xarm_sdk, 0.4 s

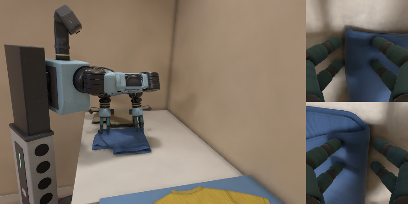R 253 -59 31, -7 -10 -99, 58 81 -12, 41, tips 19 -29 131, 19 28 131, -19 28 131, -19 -29 131. L 417 -181 34, 1 -17 -99, -61 -78 12, 40, tips 19 28 131, 19 -28 131, -19 -29 131, -19 28 131. Base. Camera -380 -898 492, 76 59 -26, 63 -78 7
right.set_servo_cartesian([253.0, -58.7, 30.6, -173.2, 0.0, 144.6])
right.set_gripper_position(310)
right.move_thumb(18.7, -28.6, 131.3)
right.move_index(18.6, 28.4, 130.9)
right.move_middle(-18.6, 28.4, 131.2)
right.move_ring(-18.6, -28.6, 131.0)
left.set_servo_cartesian([416.9, -180.6, 34.0, 172.8, -6.4, -37.3])
left.set_gripper_position(304)
left.move_thumb(18.6, 28.0, 131.4)
left.move_index(18.6, -28.1, 131.0)
left.move_middle(-18.6, -28.8, 131.1)
left.move_ring(-18.6, 28.5, 130.9)
base.move(0.0, 0.0, 0.0)

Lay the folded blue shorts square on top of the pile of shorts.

right.set_servo_cartesian([253.3, -60.3, 23.0, -173.2, 0.0, 144.5])
right.set_gripper_position(312)
right.move_thumb(18.8, -27.9, 131.3)
right.move_index(18.6, 28.1, 131.0)
right.move_middle(-18.6, 28.1, 130.9)
right.move_ring(-18.6, -27.9, 131.2)
left.set_servo_cartesian([416.6, -180.6, 24.1, 172.8, -6.3, -37.3])
left.set_gripper_position(307)
left.move_thumb(18.6, 28.2, 131.5)
left.move_index(18.6, -28.5, 131.0)
left.move_middle(-18.6, -28.4, 131.6)
left.move_ring(-18.6, 28.1, 131.4)
